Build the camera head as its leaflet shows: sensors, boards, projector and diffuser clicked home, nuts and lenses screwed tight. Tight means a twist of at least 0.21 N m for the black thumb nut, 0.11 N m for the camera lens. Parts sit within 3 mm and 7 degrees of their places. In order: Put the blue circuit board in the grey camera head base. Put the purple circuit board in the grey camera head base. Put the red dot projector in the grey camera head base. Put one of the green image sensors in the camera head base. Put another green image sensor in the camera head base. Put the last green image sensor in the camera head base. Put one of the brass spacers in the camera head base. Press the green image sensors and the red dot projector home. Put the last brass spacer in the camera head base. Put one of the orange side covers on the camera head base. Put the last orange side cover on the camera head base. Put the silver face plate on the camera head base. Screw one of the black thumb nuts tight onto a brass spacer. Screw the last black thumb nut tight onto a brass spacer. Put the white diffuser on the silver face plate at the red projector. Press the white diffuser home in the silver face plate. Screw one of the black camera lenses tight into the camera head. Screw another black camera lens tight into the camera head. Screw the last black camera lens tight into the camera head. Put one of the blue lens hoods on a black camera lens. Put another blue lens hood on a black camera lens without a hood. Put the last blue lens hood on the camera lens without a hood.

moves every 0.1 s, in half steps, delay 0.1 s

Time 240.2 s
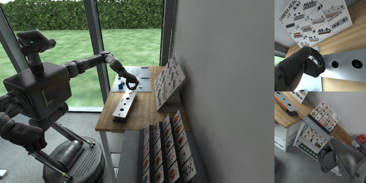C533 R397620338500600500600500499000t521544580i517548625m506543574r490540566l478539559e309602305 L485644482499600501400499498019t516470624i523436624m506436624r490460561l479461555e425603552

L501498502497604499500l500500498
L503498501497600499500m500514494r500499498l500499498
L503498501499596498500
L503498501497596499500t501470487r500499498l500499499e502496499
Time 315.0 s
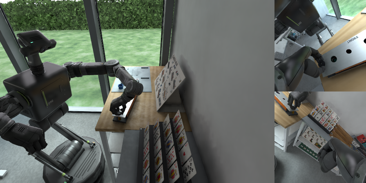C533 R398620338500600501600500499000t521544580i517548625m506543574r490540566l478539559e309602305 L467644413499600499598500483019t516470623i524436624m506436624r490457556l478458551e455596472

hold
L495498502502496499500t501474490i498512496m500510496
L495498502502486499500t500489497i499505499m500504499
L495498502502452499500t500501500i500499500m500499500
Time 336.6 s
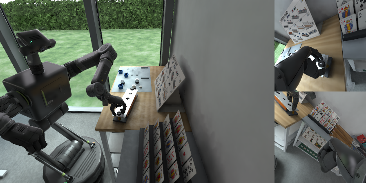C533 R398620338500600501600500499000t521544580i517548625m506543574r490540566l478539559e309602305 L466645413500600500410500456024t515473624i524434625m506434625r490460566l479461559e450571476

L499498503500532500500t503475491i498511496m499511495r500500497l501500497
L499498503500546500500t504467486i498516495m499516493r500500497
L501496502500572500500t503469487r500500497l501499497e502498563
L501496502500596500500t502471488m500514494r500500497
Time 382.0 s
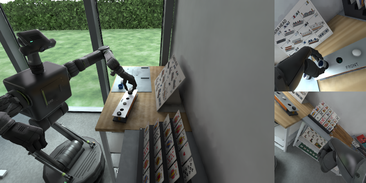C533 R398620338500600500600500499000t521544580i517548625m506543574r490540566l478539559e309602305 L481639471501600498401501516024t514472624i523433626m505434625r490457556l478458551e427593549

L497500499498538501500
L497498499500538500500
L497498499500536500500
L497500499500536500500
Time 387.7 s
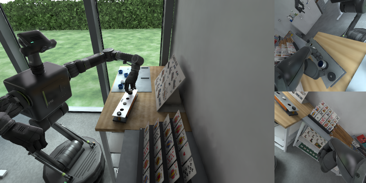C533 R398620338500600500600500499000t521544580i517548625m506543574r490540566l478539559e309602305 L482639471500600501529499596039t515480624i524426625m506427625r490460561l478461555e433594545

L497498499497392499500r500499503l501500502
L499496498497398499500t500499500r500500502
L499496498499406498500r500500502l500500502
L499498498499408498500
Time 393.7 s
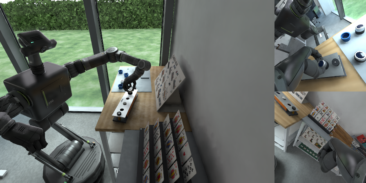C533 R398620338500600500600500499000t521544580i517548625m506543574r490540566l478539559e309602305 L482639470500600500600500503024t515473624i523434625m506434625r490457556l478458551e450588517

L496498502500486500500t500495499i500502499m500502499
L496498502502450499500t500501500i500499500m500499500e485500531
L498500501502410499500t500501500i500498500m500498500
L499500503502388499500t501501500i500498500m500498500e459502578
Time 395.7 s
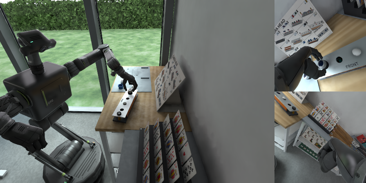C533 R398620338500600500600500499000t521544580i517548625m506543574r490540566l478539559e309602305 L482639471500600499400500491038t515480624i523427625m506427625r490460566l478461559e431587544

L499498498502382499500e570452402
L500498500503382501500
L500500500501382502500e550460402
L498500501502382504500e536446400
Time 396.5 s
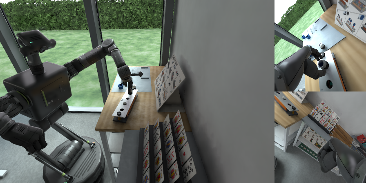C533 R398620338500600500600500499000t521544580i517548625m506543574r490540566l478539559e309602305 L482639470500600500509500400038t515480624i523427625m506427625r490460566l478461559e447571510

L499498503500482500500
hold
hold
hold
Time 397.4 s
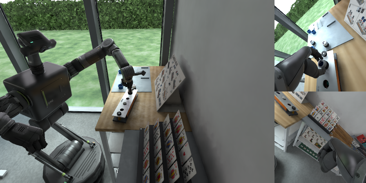C533 R398620338500600501600500499000t521544580i517548625m506543574r490540566l478539559e309602305 L482639470500600500512500401027t515474625i524432625m506433626r490460566l478461559e447571509

L499498503500532500500t502480493i499507497m500507496r500500497l501499498
L499498503500546500500t503467486i498514495m499514493
L499498503500572500500t503467486i498515495r500500497l501499497
L499496503500594500500t503467486i498517495m499516494r500500497e474492554
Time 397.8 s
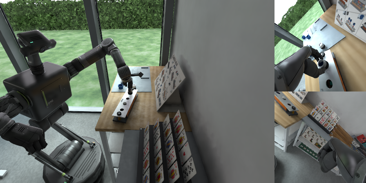C533 R398620338500600501600500499000t521544580i517548625m506543574r490540566l478539559e309602305 L482640470500600500480500402024t516472624i523432625m505433624r490460563l479460557e445570513

L500496504499606498500m500516494r500500497l500500498
L500496504499610498500r500500497l500500498e459506583
L499498503498610501500r500500497l500500498e458538596
L501498502500610500500
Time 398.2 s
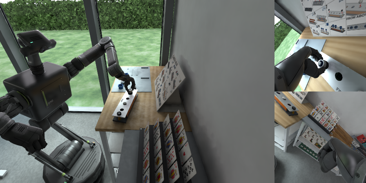C533 R398620338500600501600500499000t521544580i517548625m506543574r490540566l478539559e309602305 L481640470500600500419500442024t516472624i523433625m506434625r490460560l479460554e438573529

L501498502500610500500t502469487i498516495m500515494r500499497l500499498
L501498502499608498500
L500498500498606501500e440554576
L500498500498604501500t502470488i498515495m500514494r500499499l500499499
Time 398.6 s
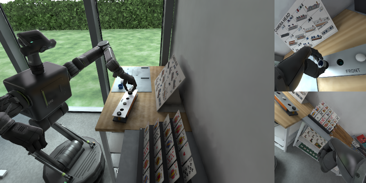C533 R398620338500600500600500499000t521544580i517548625m506543574r490540566l478539559e309602305 L481640471500600500401499513024t515472624i524433625m506434625r490459557l478459552e427584547

L500498500500598500500
L500498500499592498500i498514496r500499499
L500498500499590498500r499499499
L500498500498590501500
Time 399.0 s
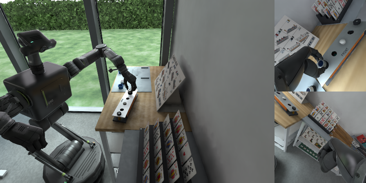C533 R398620338500600500600500499000t521544580i517548625m506543574r490540566l478539559e309602305 L481640471500600500429500570024t515472624i523433625m506433625r490458556l478458551e422591553

L499498498500590500500
L499498498500592500500
L499498498500598500500e540488467
L497498499500602500500
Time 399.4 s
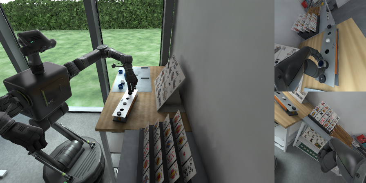C533 R398620338500600500600500499000t521544580i517548625m506543574r490540566l478539559e309602305 L482640471500600500485499599024t515472624i523433625m506433625r489457556l478458551e427591549

L497498499500606500500
L497498499500610500500e565490431
L497498499500612500500
L497498499500612500500
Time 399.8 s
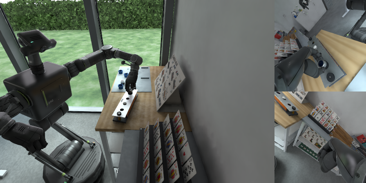C533 R398620338500600500600500499000t521544580i517548625m506543574r490540566l478539559e309602305 L482640471500600500555500583024t515472624i523433625m506433625r489457556l478458551e439589536

L497498499500610500500e554492416
L496498500502610499500
L496498500502612499500e537488422
L496498500503586501500
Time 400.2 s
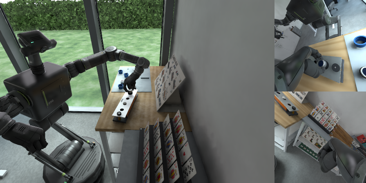C533 R398620338500600500600500499000t521544580i517548625m506543574r490540566l478539559e309602305 L482640471500600499597500522024t515472624i523433625m506434624r489457556l478458551e448588520

L496498502503544501500
L496498502t502471489m499513495
hold
hold
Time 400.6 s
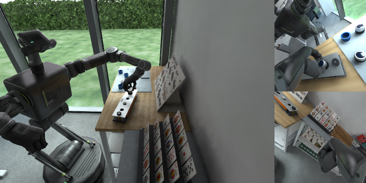C533 R398620338500600500600500499000t521544580i517548625m506543574r490540566l478539559e309602305 L482640470499600500600501503024t515472624i523433625m505434624r489457556l478458551e450588516

L496498502501496497500t501479493i499510497m500509497
L496498502501486497500t500494498i500503499m500503499
L496498502501448497500t500501500i500499500m500499500
L496498502502410499500t500501500i500498500m500498500e474504558
L497498503500388500500t501500500i500497500m500497500
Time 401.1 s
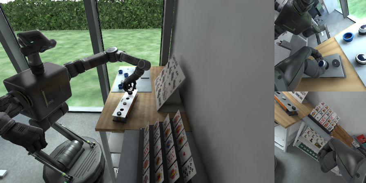C533 R398620338500600501600500499000t521544580i517548625m506543574r490540566l478539559e309602305 L482640470500600500597500525028t514475624i524432625m505433625r489457556l478458551e447588522

L498498505500384500500t501501500i500497500m500497500e448500588
L499498503500382500500t501505499i500495500m500495500r500501502l500501501
L499498503499382498500t501505500r500501504l501502503
L499498503499382498500t500503500i500499500l501503504e426510580
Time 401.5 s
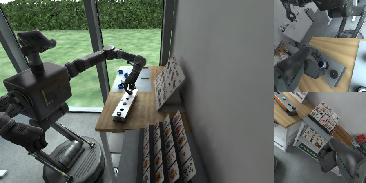C533 R398620338500600500600500499000t521544580i517548625m506543574r490540566l478539559e309602305 L482640470499600501550500586036t515479624i524428625m506429625r490458557l478459552e436589539

L499498503499384498500i500500501m501499501r500501506l501501505
L497498499499392498500
L497498499499400498500t500499500r500501505l500500503
L499496498499406498500r500500502e462502528
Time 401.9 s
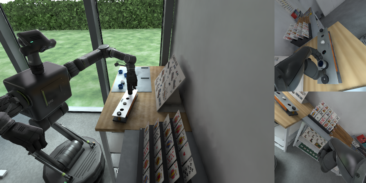C533 R398620338500600500600500499000t521544580i517548625m506543574r490540566l478539559e309602305 L481640471499600501476499597039t515481624i524427626m506427626r490459564l479461557e425591551

L500498500499410498500r500500502l500500502
L499498498499410498500
L500498500499410498500e504504500
L500498500499408498500e524506485
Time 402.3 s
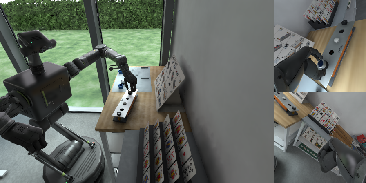C533 R398620338500600500600500499000t521544580i517548625m506543574r490540566l478539559e309602305 L481640471500600501423499564038t515480624i524427626m507427626r490460566l478461559e422591553

L500498500500404500500
L499498498500394500500
L501498497500386500500
L502500499500382500500e572454412
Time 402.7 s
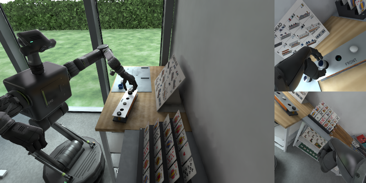C533 R398620338500600500600500499000t521544580i517548625m506543574r490540566l478539559e309602305 L481640471500600500400500501038t515480624i524427626m507427626r490460566l478461560e432588544

L502498499503384501500e568448403
L501498502503382501500
L498498501503382501500e551460400
L496500502501382502500e537450402
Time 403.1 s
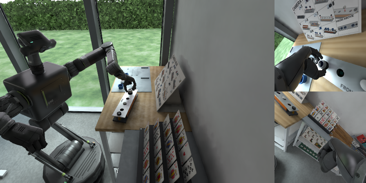C533 R398620338500600500600500499000t521544580i517548625m506543574r490540566l478539559e309602305 L482639471501600499430500429038t515480624i524427626m507427626r490460566l478461560e443580526

L498498501501382502500e526450407
L498496501501382502500e520464418
L498498501501404502500e512476440
L501496502501448502500
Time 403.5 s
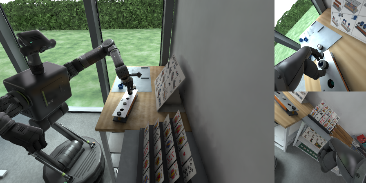C533 R398620338500600500600500499000t521544580i517548625m506543574r490540566l478539559e309602305 L481640470500600500503500400038t515480624i524427626m507427626r490460566l478461560e447572510

L499498503500484500500
L497498503500498500500
hold
Lt500499501i500504500m500503500
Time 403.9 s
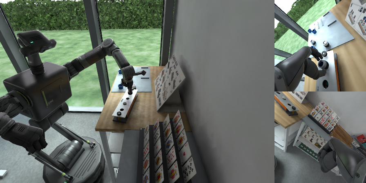C533 R398620338500600500600500499000t521544580i517548625m506543574r490540566l478539559e309602305 L482639471500600500517500402038t515480624i524427626m507427626r490460566l478461560e447571509

L498500501500504500500t500493501i500506500m500508500
L498500501500508500500t500489501i500506500m500506500
L499498503500514500500t500494500i500507500m500506500
L499498503500518500500t500495499i500504499m500503499
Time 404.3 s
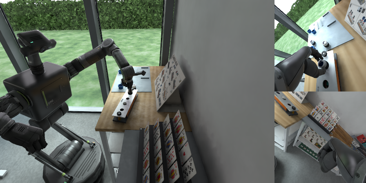C533 R398620338500600501600500499000t521544580i517548625m506543574r490540566l478539559e309602305 L482640470500600500514500401027t515474625i524432626m507432626r490460566l478461560e447571509

L499498503500530500500t501482494i499510497m499510496r500500498l501500498
L498498501500544500500t503470489i498514495m499514494r500500497
L498498501500570500500i498514495l501500497
L499496503498594501500t502471489i498515495m500514494r500500497e474492554
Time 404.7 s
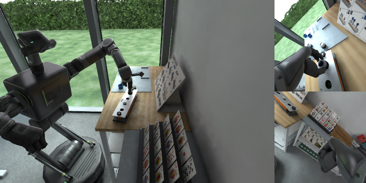C533 R398620338500600501600500499000t521544580i517548625m506543574r490540566l478539559e309602305 L482640470500600500489500401024t516473625i524434626m506434625r490460564l479461558e445570513

L499496503498606501500r500500497l501500498
L499496503499608498500t502472490r500500497l501499498
L498498501499610498500t502473490m499514495r500500497l500500498
L500498500500610500500i497514496m499513495l500500498e452550603
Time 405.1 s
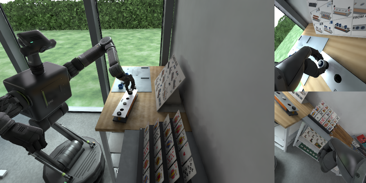C533 R398620338500600501600500499000t521544580i517548625m506543574r490540566l478539559e309602305 L481640471500600500426500433024t515473625i525434625m506434625r490460561l479460555e438573529

L500498500500608500500t502474491r500499497l500500498
L498498501500610500500t502475491l500499498
L498498501500608500500m500512495r500499498e439556578
L498498501498604501500t502476492i498514496r500499498l500499499
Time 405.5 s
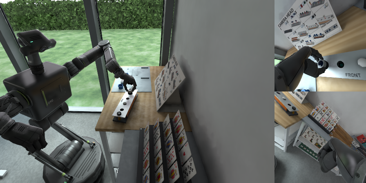C533 R398620338500600500600500499000t521544580i517548625m506543574r490540566l478539559e309602305 L481640471500600501400500502024t515473624i524434626m505434625r490459558l478460552e428584547

L498498501498598501500r500499499l500499499
L498498501497592499500t501476492r500499499
L498498501500588500500
L498498501500590500500
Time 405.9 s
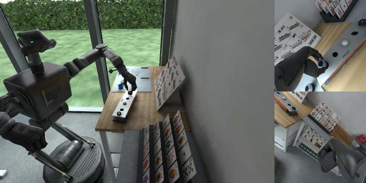C533 R398620338500600500600500499000t521544580i517548625m506543574r490540566l478539559e309602305 L482640471500600500422500563024t515473624i524434626m505434625r490458556l478459551e422591553

L500498500500590500500
L498498501500592500500
L498498501500596500500e540488467
L498498501500602500500
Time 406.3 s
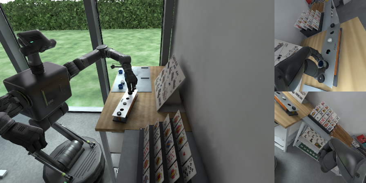C533 R398620338500600500600500499000t521544580i517548625m506543574r490540566l478539559e309602305 L482640471500600500474500597024t515473624i524434626m505434625r490458556l478459551e426591550

L498498501500606500500
L497498499500610500500e569490429
L497498499500612500500
L498498501500612500500e563492416
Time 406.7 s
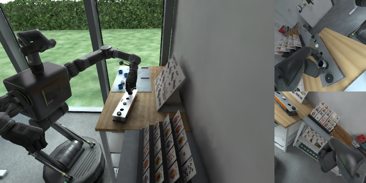C533 R398620338500600500600500499000t521544580i517548625m506543574r490540566l478539559e309602305 L482640471500600500545500589024t515473625i524434626m505434625r490458556l478459551e438589537

L498498501500612500500
L498498501502610499500e551490413
L498498501502610499500
L498498501502588499500
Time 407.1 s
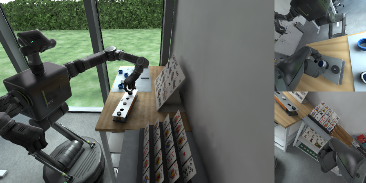C533 R398620338500600500600500499000t521544580i517548625m506543574r490540566l478539559e309602305 L482640471500600499594500533024t515473625i524434626m505434625r490458556l478459551e448588521

L498498501502546499500t501476492i498512496m501511496r499499500
L496498502502516499500
hold
hold
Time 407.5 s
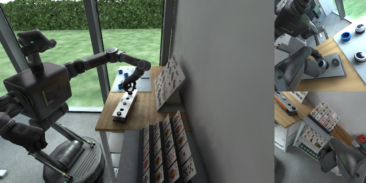C533 R398620338500600500600500499000t521544580i517548625m506543574r490540566l478539559e309602305 L482640471500600500600500502024t515474625i523434625m507435625r489457556l478458551e450588517

L498498501500494500500t501481495i499509498m500508498
L498498501500484500500t500493498i500503499m500503499e498496505
L498498501499448498500t500501500i500499500m500499500
L499498503501412497500t500501500e472500559
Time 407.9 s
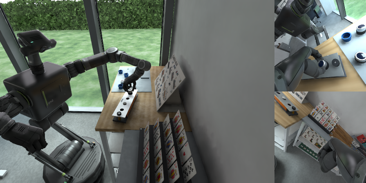C533 R398620338500600500600500499000t521544580i517548625m506543574r490540566l478539559e309603305 L482640470499600500599501510026t515475625i524434625m507434626r489457556l478459551e449588519

L499498503500390500500t500501500i499498500m500498500
L499498503500386500500t501502500i500498500m500498500e450504584
L499498503500384500500t501505500i500494500m500495500r500501501l500501501
L498498501499384498500i500495500m500495500r500500503l500501504e431508591
